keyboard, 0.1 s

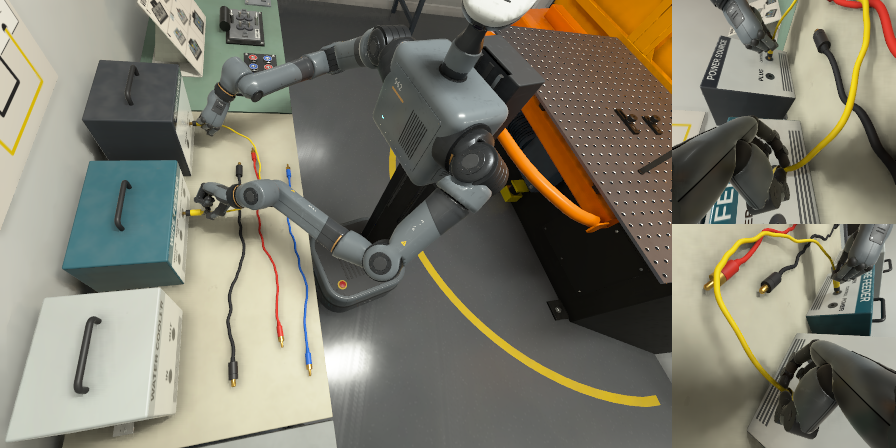R -296 827 819, -58 76 30, -13 28 -95, 0, tips 17 35 107, 24 52 109, 6 45 63, -14 43 56. L -234 824 477, -56 75 -36, 61 7 -79, 0, tips 12 -36 108, 24 -47 108, 6 -45 63, -14 -43 56. Base. Camera 1719, 16 86 49, 98 -18 0

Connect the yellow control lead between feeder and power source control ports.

R> a2 thumb 0 2 -1 index 0 -1 -1 L> a3 thumb 1 -1 -1 index 0 1 -1
